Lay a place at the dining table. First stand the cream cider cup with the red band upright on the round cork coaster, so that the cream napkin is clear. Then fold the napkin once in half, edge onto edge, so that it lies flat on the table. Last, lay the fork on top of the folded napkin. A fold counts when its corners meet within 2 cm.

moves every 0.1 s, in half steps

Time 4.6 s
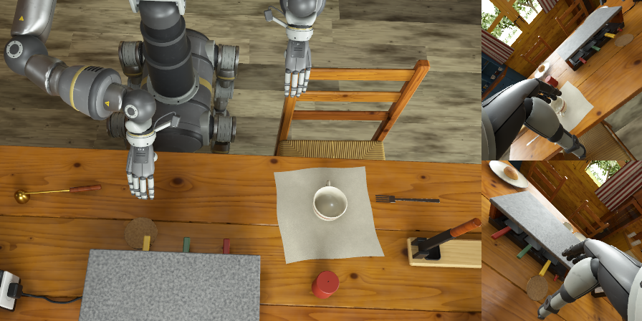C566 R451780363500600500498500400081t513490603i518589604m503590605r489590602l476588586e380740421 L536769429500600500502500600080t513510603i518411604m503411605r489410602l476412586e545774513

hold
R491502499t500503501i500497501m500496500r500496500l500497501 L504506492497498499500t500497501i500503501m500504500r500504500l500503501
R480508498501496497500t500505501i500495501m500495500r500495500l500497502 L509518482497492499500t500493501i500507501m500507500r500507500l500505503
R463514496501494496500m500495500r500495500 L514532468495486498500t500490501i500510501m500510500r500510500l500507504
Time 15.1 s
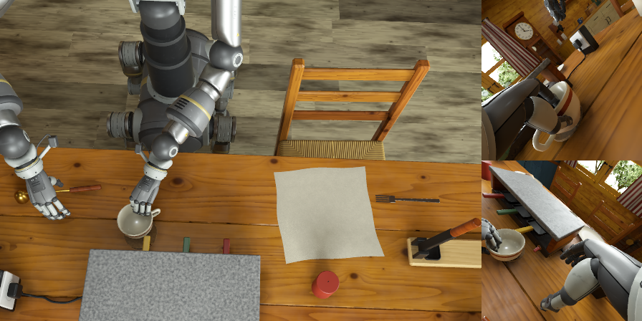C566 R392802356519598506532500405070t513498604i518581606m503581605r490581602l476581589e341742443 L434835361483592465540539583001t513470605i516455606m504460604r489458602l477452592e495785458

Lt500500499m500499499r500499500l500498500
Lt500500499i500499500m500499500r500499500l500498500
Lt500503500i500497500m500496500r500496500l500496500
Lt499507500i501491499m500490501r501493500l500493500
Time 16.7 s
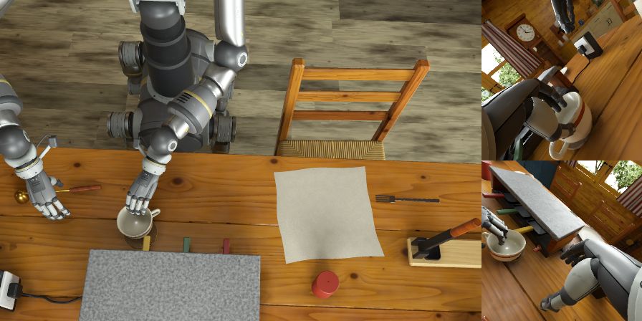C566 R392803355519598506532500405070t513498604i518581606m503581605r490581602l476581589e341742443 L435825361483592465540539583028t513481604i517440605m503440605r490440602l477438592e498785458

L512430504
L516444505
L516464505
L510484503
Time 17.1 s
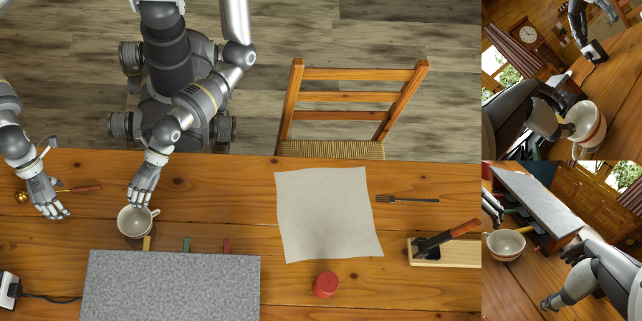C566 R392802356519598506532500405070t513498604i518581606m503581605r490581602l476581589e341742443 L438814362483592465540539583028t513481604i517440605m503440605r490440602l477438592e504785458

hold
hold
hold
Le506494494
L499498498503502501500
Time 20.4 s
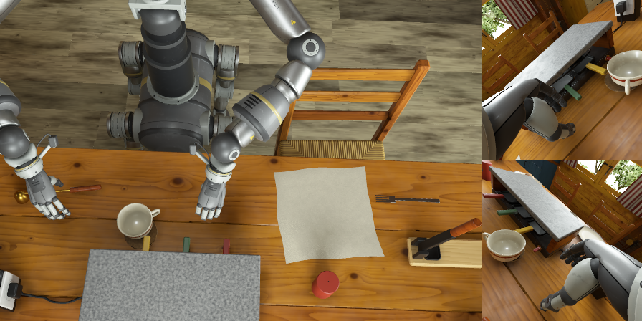C566 R392802356519598506531500405070t513498604i518581606m503581605r490581602l476581589e336747442 L482810356487599503523501597028t513481604i517440605m503440605r490440602l477438592e545749434

Re481524494 Le518524492
Re480526492 Le520524489
R500496500e480526490 L500496500e519526487
R500496500e480526490 Le521528487
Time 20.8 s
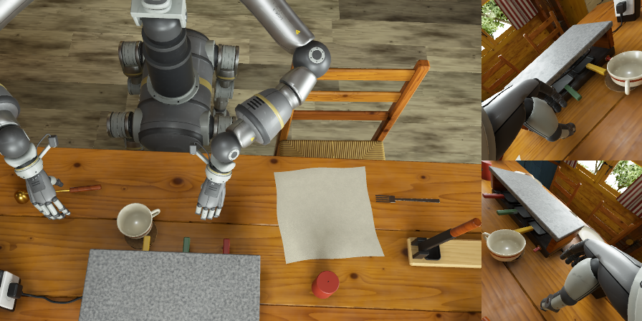C566 R392802356519598506531500405070t513498604i518581606m503581605r490581602l476581589e332753440 L482810356487599503523500597028t513481604i517440605m503440605r490440602l477438592e550755432

Re480528490 Le518528485
Re482528489 Le518530485
Re481528488 Le518530485
Re481528488 Le518530483
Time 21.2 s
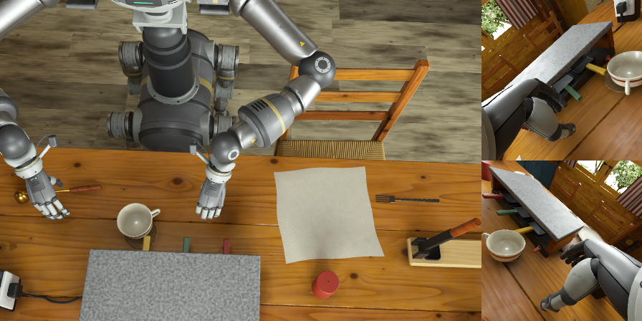C566 R392802356519598506531500405070t513498604i518581606m503581605r490581602l476581589e328759438 L482810356487599503523501597028t513481604i517440605m503440605r490440602l477438592e554762429

R500500500e481528488 Le517530482
Re482530485 Le517530482
Re484530484 Le514532480
Re484530484 Le514532480
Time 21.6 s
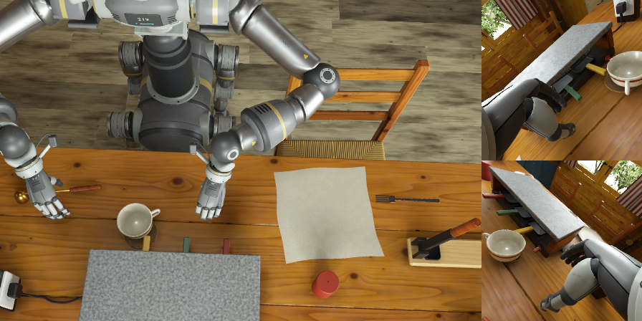C566 R392802356519598506531500405070t513498604i518581606m503581605r490581602l476581589e324766434 L482810356487599503523500597028t513481604i517440605m503440605r490440602l477438592e557769425

R500500500e486530484 L500500500e514530478
Re486530484 Le512532479
Re488530483 Le511532477
R500500500e487530481 L500502500e511530477
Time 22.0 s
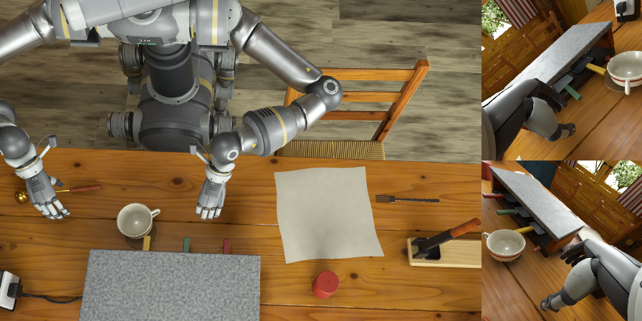C566 R392802356519598506531500405070t513498604i518581606m503581605r490581602l476581589e321772431 L482810356486599503523501597028t513481604i517440605m503440605r490440602l477438592e560776420

R500502500e490528482 Le509528478
Re493524486 Le506524481
R500500500e496518489 Le504518486
R501502502502498499500e497514491 L500502500e502516489
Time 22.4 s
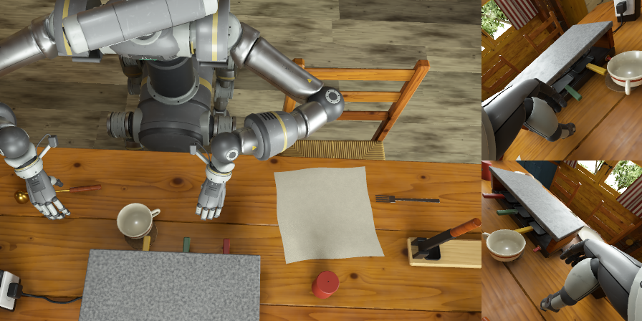C566 R392802356519598506531500405070t513498604i518581606m503581605r490581602l476581589e319778427 L482810356487599503523501597028t513481604i517440605m503440605r490440602l477438592e562781416

Re497512492 Le502514489
R499506498
Re499508496 L500502500e501508496
hold
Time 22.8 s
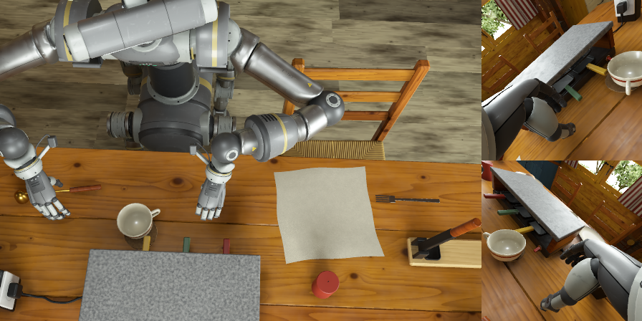C566 R392802356520598507532500405070t513498604i518581606m503581605r490581602l476581589e318779426 L482810356486599502523501597028t513481604i517440605m503440605r490440602l477438592e562783415

R502504499
hold
hold
hold
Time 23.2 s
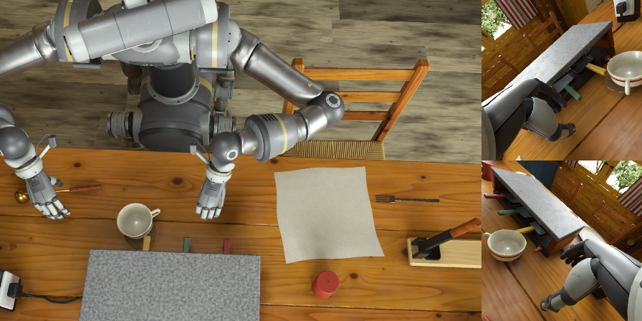C566 R392802356520598507532500405070t513498604i518581606m503581605r490581602l476581589e318780426 L482810356486599503523501597028t513481604i517440605m503440605r490440602l477438592e562783415

hold
Lt500501501i500498501m500501500
Lt500509502i499490502m501511493r500507497l500502500
Lt500519501i497479501m501522477r501520485l503515495
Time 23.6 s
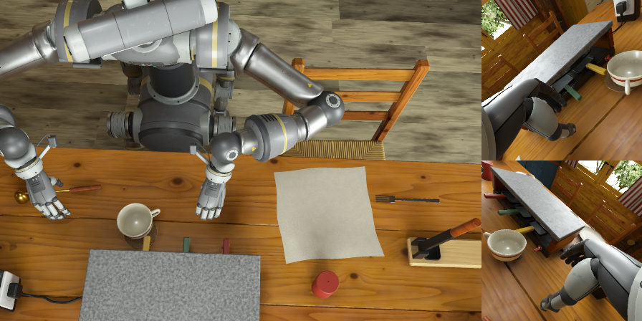C566 R392802356520598507532500405070t513498604i518581606m503581605r490581602l476581589e318780426 L482810356486599503523501597031t513483605i517437606m503443603r490441602l477438592e562783415

Lt500525499i496476498m502520466r502526467l505527481
Lt500521497i496481496m501510468r502519462l505526466
Li498490497m501503480r501506472l502514468
Lr500501487l500503478
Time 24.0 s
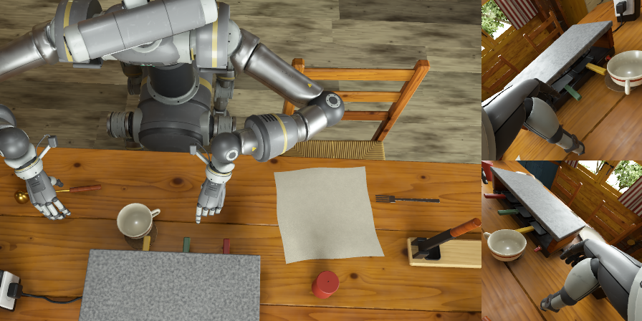C566 R392802356520598507532500405070t513498604i518581606m503581605r490581602l476581589e318780426 L482811356486599503523501597058t513508604i513412604m505462566r492467563l482468560e562783415

Lm500501496r500500496l500500490
Lt500501500r500500496l500500495
Lm500500499
Rt500498500i499502500m500491499r500495500l501500500 Lr500500498
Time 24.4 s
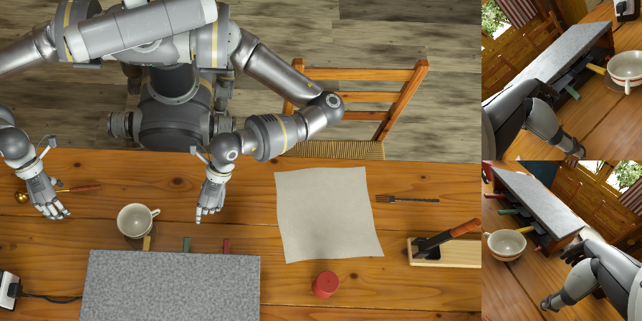C566 R392802356520598507532500405070t513498604i518581606m503581605r490581602l476581589e318780426 L482811356486599503523501597061t513511603i513411604m505463562r492467557l482468550e562783415

Rt500495500i497505499m500470488r500475495l502486503 Lr500500499
Rt500493499i496507498m501459468r501457477l505462496
Rt500494499i496506498m502468462r502461461l506452475
Rm501485473r502477463l503467460
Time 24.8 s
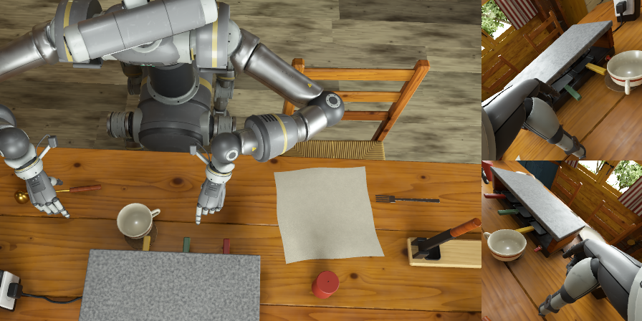C566 R392802356520598507532500405060t513491604i514587604m504540577r491540581l481544585e318780426 L482811356486599503523500597061t513511603i513411604m505463562r492467556l482468550e562783415

Rr500494478l501488467
Rm500499494r500499493l499502484
Rr500500498l500502495
Rr501500498l500501497
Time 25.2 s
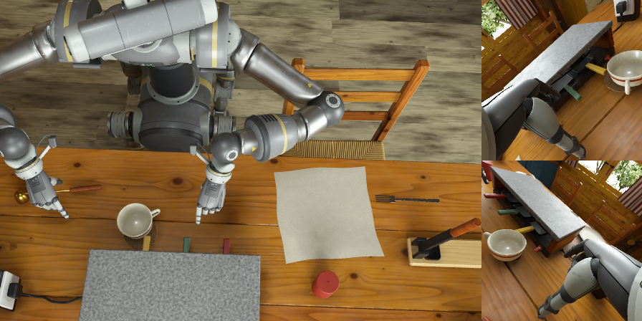C566 R392803356520598507532500405060t513490603i513589604m505537563r491534560l481533552e318780426 L482811356486599503523500597061t513511603i513411604m505463562r492467556l482468550e562783415

Rr501500496l501500498
hold
Rr500500498
hold
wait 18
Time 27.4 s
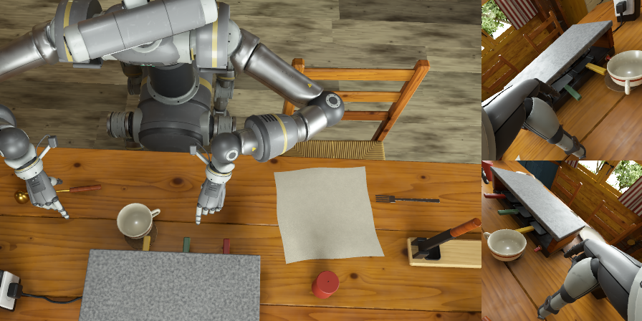C566 R392803356520598507532500405061t513490603i513589604m505537562r492534556l482533550e318780426 L482811356486599503523500597061t513511603i513411604m505463562r492467556l482468550e562783415

R518502504499500498500i500496501 L515502507498498501500t500495501i500505501
R539506510501498497500t500504501i500492502 L533506516496496501500t500491502i500509502
R565510518505496496500 L555510524492496503500t500489503i500511503r500499499
R583512520504494494500t500504501 L567512530489494506500t500497500i500503500r500499500
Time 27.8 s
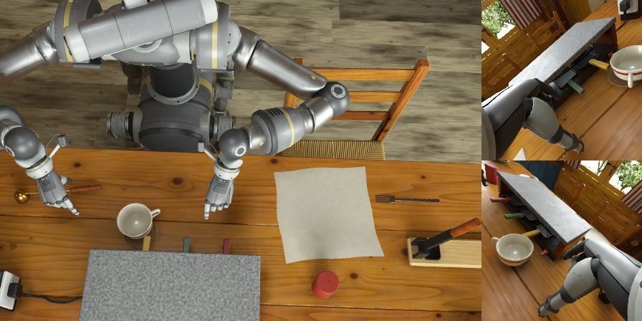C566 R400804358521597509534501406054t513492604i513582605m505537562r492534556l482533550e321782421 L489812359485599499521504598049t513503605i513419606m505463562r492467556l482468550e567781424

R595512524504494492500t500505500i500498500 L578512537487494506500t500498500i500503500
R600514527506494492500t500507502i500495501r500500499 L583512539487494505500t500489501i500512501m500500498r500500499l501499499
R602514526506494492500t500501500i500499500e553526438 L585514538487494505500t500502500i500499500m500500501r500501500l501500500
R601514524504494492500t500502500i500499500e559524438 L583516539489494506500t500502499m500500501
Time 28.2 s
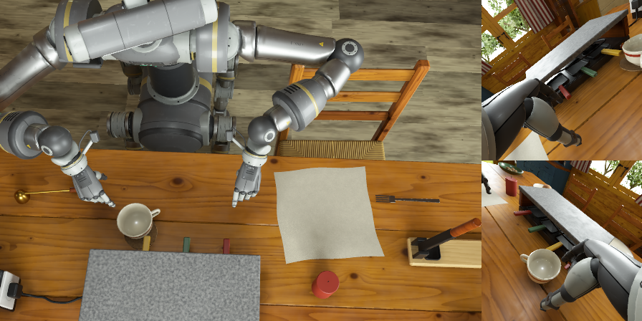C566 R422807363527595514538502408047t513498605i513578606m505537562r492534555l482533550e331789408 L506815367482598489516514598039t513497606i513427607m505463561r492466555l482467549e575766449

R601514524504492494500t500509501i500492501m500500498r500500499l500500499e566528439 L584514541489492506500m500500501r500500501l500500501
R602514526506492492500t500499500i500502500m501500500r500500501l500499500e574530443 L583514539487492505500e488436593
R602514526506494492500t500499500i500501500e577528448 L583514539487494505500e482454584
R601516524506494492500t500496499i500506499m500500501r500500501e581528453 L585516538487494506500
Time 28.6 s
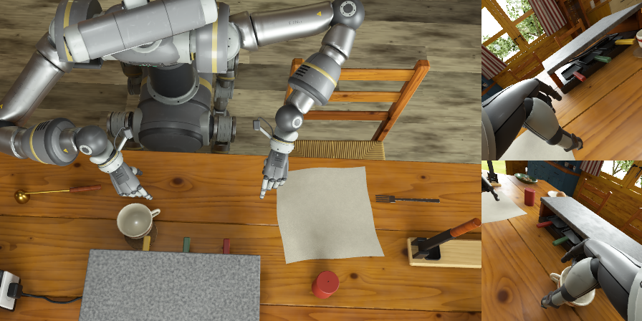C566 R445810369531593519543504410045t513499606i513578606m506537562r492533556l482532550e347795395 L525818375479595479510524597047t513502604i513420606m505463563r492466556l482467550e573752470

R601516524504494492500e585528458 L585516538487492506500
R601516524504494492500e587528464 L584514537487492505500
R601518523506494492500l500501500e588526472 L583514533494494506500
R601522524506492492500e588526480 L586516528503494508500
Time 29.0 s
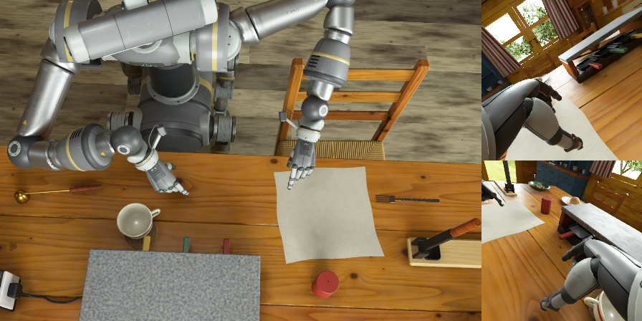C566 R468813375535591524548505412048t513498605i513581606m505537562r492533556l482532550e366801387 L544821383476592470504532595047t513502604i513420606m505463563r492466556l482467550e568747483

R601526523504494492500e587526487 L586516521511494509500
R600530521504494494500e586526492 L586514517516494509500
R600530521506494492500e585524496 L586514517518494509500
R598530521506494492500 L588514516518494509500
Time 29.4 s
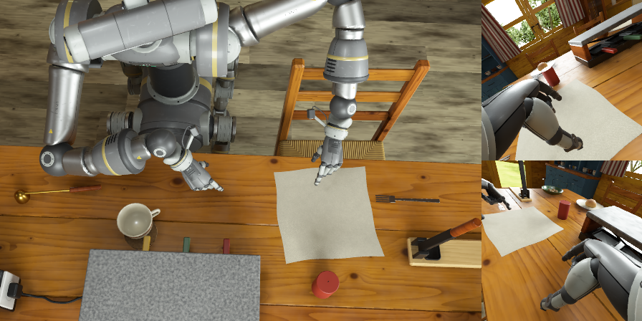C566 R490820380538587530553506415048t513498605i513581606m505537562r492534556l482533550e385807385 L563825388471593478497522598047t513502604i513420606m505463563r492466556l482467550e566734473

R598528521504494492500 L588514516518494509500
R601528523504494492500e582512510 L586516517518496509500
R601530523504494492500e576486499 L586516517518496511500
R598532521506494492500e573462490 L588516516518494511500
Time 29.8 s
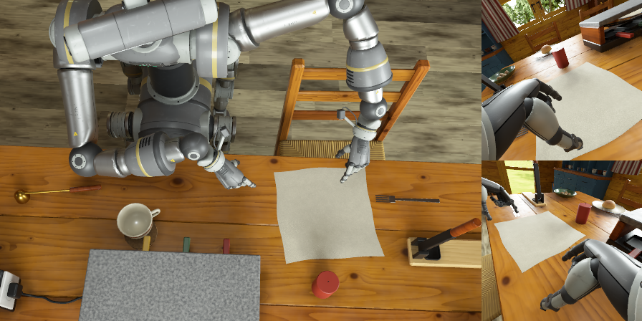C566 R513826385541584534557505418048t513498605i513581606m505537562r492534556l482533550e404808386 L582828392464593490493508599047t513502604i513420606m505463563r492466556l482467550e567731460

R594536521506494492500e570460493 L584524516520494508500
R584544518504494492500e568484508 L577532514518494509500
R559550512502496495500e549512519 L553546512510496505500
R532554506 L527554505504498501500
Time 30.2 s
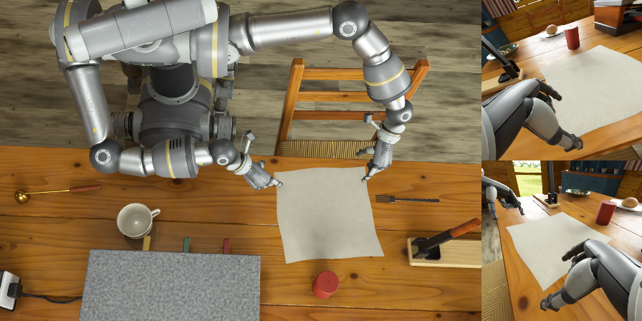C566 R531835389544581539561505421048t513498605i513581606m505537562r492534556l482533550e417804387 L598835396459591500489495599047t513502604i513420606m505463563r492466556l482467550e571741451

R510542503 L509544501
R503526501e503522514 L503530501
R500514500e499516509 L500514500
Re499506503
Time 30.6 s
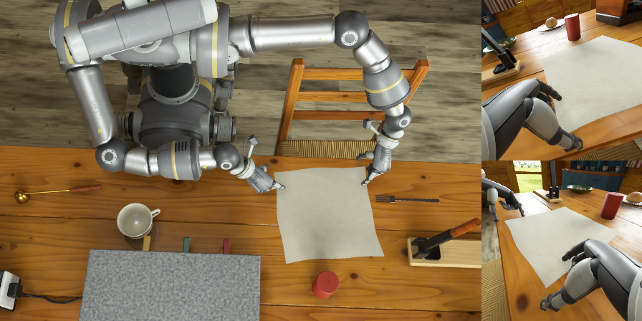C566 R532842389544581539561505421048t513498605i513581606m505537562r492534556l482533550e419809390 L599842396459591500488494599047t513502604i513420606m505463563r492466556l482467550e573747451

hold
hold
R500504500 L501506502
R500510500 L500510500
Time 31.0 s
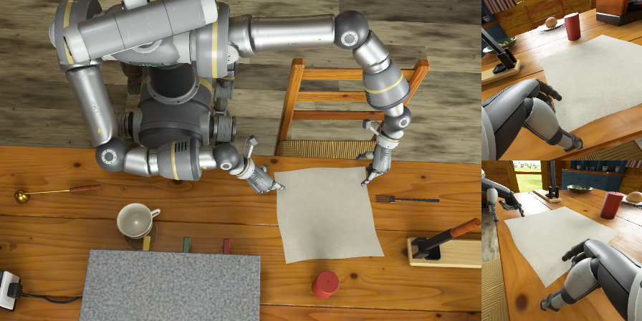C566 R532843389544581539561505421048t513498605i513581606m505537562r492534556l482533550e419809390 L599843396459591500488495599047t513502604i513420606m505463563r492466556l482467550e573747451

R500512500 L500512500
R500510500 L500510500
R500506500 L500506500
R500504500 L500504500i499500500
hold
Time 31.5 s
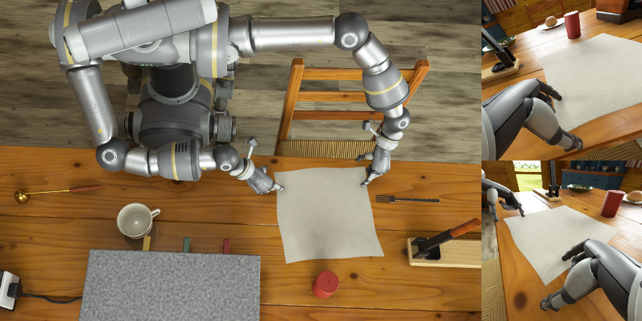C566 R532844389544581539561505421048t513498605i513581606m505537562r492534556l482533550e419810391 L599844396459591500488495599047t513502604i513420606m505463563r492466556l482467550e573749451

hold
R486504509499504504500i499499500 L485504505i499500499
R470504519498508507500 L467504509
R458502527498510507500 L452504514
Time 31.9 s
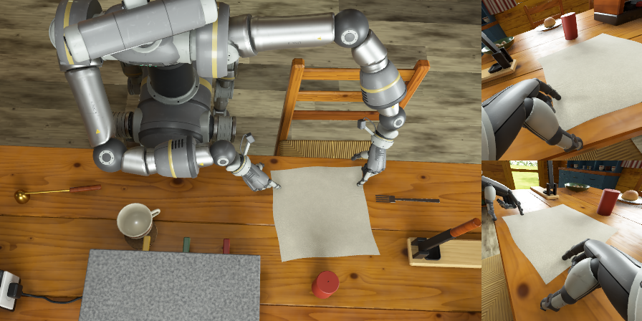C566 R528844392544582536558505418049t513498605i514583605m505537562r492534556l482533550e417811391 L594844397459591500488495599048t513502604i512418605m505463563r492466556l482467550e572747451

R453504529497512510500 L448504516
R452504531495514510500i498497500 L446504516
R452502531497514510500i498496500e473510501 L446504516i500503501
R451502530497514510500e475508500 L446502516
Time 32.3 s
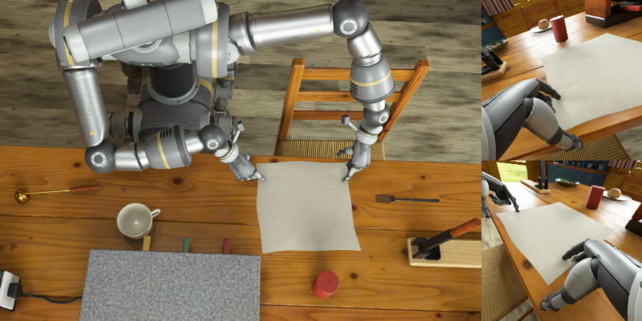C566 R518844398542586529549505413048t513498605i513582605m505537562r492534556l482533550e410815391 L583844400459591499488495599049t513502604i512417605m505463563r492466556l482467550e571741455

R451502530497514510500i498495500 L446502516
R452504531497514510500e480526515 L446504516i500504501
R453504531495514510500e483536525 L446504516
R458504527497512510500e488528519 L455504516
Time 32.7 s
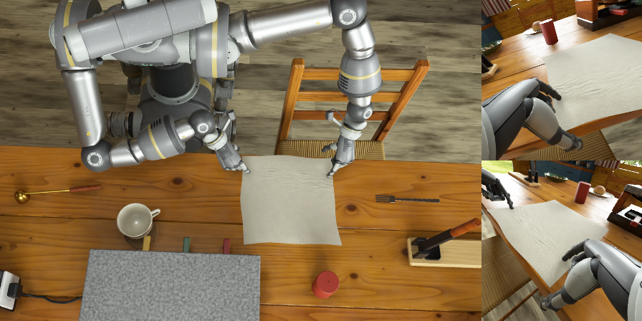C566 R508844405540589522540504408048t513498605i513580605m505537562r492534556l482533550e406820394 L572844404459591499488495599048t513502604i513419605m505463563r492466556l482467550e570737459

R469504519496508508500i499497501e491516511 L466502512500500500500e498498524
R481500513487504500500e491520516 L480500509487500500500
R494498508476502491500e494530525 L494498506474500498500i499503501
R520500502473502488500i500499501e509534533 L504502501470500498500i500499500
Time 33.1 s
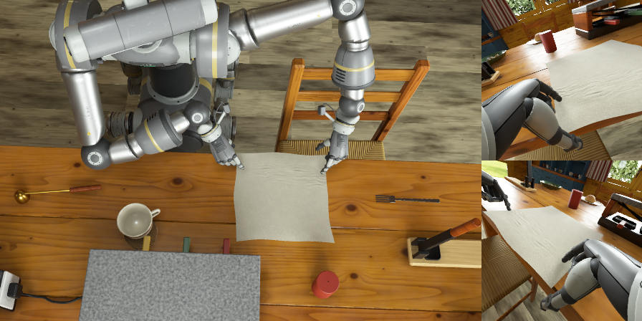C566 R505844406542590509537491408047t513498605i512578606m505537562r492534556l482533550e404825398 L569844405460591487488509599046t513502604i512422606m505463563r492466556l482467550e570739467

R537506498473500490500i501502500e523530536 L511508496473500496500
R539508497481500494500e524522532 L515510495480500496500
R529506498488500496500e519516525 L511506496487500498500
R516504499492500496500i500501500 L506504498i500499500
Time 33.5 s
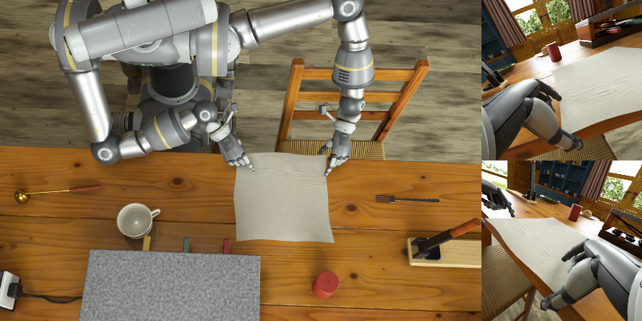C566 R512845406546589497536478410048t513498605i513580606m505537562r492534556l482533550e408830405 L571846403462589475489522597047t513502604i513420606m505463563r492466556l482467550e571746472

hold
L500500500
hold
R499502498
R499500492e497504503 L494500496
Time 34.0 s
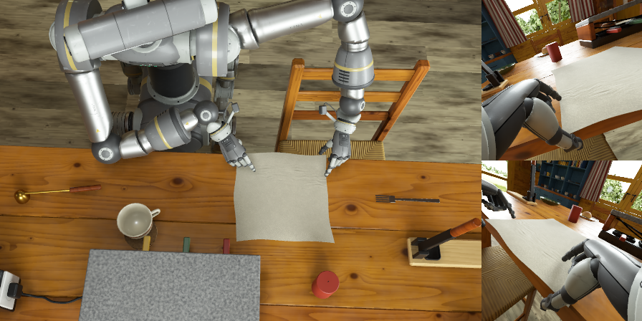C566 R513846405547588496536477410048t513498605i513580606m505537562r492534556l482533550e409830406 L571846403462589475489522597048t513502604i513419606m505463563r492466556l482467550e571746472

R497500484e494508508 L489500493
R497498486e495510510 L493496492
R499496492e499510511 L498494494
R500494500 L499492496
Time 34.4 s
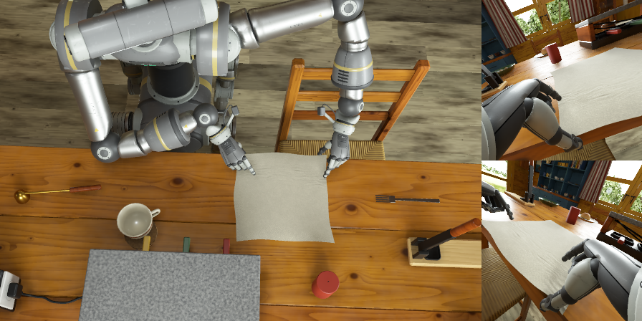C566 R513844402547588495536476410050t513496604i513580606m505537562r492534556l482533550e408831407 L570845402462589475489522597048t513502604i513419606m505463563r492466556l482467550e571746472

R499494503 L499488496
R500502500500500500500e500500500 L500502500
Rt499503500
hold
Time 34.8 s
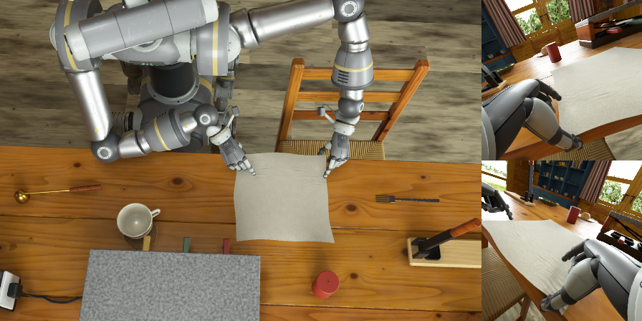C566 R513844402547588495536476410049t514496604i513580606m505537562r492534556l482533550e408831407 L570845402462589475489522597048t513502604i513419606m505463563r492466556l482467550e571746472

Rt498503500
Rt498503500
Re500494494
Rt498504500e501488485
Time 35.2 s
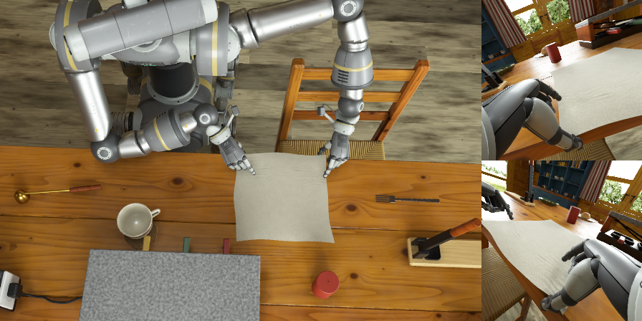C566 R513844402547588496536476410048t513497604i513580606m505537562r492534556l482533550e408831406 L570845402462589475489522597048t513502604i513419606m505463563r492466556l482467550e571746472

Re502482480
hold
hold
Rt498504501
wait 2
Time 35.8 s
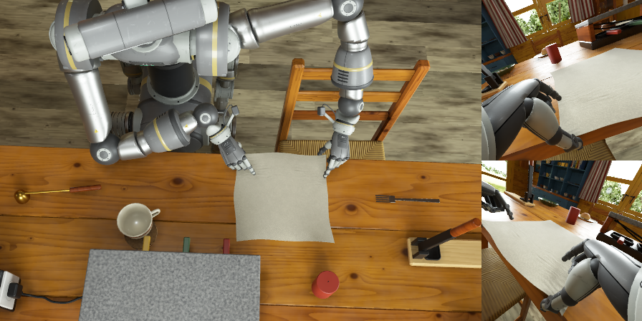C566 R513844402547588495536476410049t513497604i513580606m505537562r492534556l482533550e408829404 L570845402462589475489522597048t513502604i513419606m505463563r492466556l482467550e571746472

R500500500t498505501
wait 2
Re502476474
Re507452451
Re510442448
